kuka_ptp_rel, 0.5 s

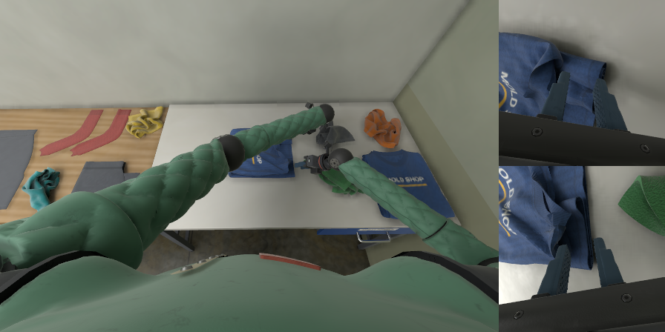R joints 5 48 -34 111 57 -49 32, 622 -243 873, 34 53 -78, 9 -84 -53, 29. L joints 52 -15 -74 44 16 -97 50, 831 -224 877, 26 50 -82, -7 -84 -54, 29. Torso joints 931. Base. Head 0 58. Camera 132 -12 1675, 52 1 -85, 0 -100 -1

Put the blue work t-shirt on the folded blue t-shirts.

R: PTP_REL {A1 3.24, A2 0.99, A3 -2.87, A4 7.28, A5 -15.64, A6 -15.72, A7 9.45}
R: GRIP(33.2)
L: PTP_REL {A1 -1.97, A2 8.75, A3 7.03, A4 17.84, A5 4.59, A6 0.72, A7 8.25}
L: GRIP(33.4)
SET_base({forward 0.0, left -0.2, turn_left -0.07})
